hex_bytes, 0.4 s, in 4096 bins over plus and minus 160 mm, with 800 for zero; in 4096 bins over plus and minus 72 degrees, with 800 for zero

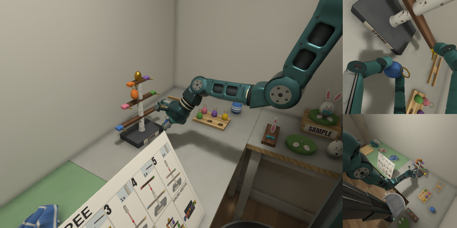R -12 503 762, -40 71 57, 44 -39 80, 64, tips 0 -24 153, 62 36 153, -21 12 153. Base. Camera 617, 1 53 85, 100 -1 0

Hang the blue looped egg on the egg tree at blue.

6C472A981800800800AAA800800800800800800800800800800800800
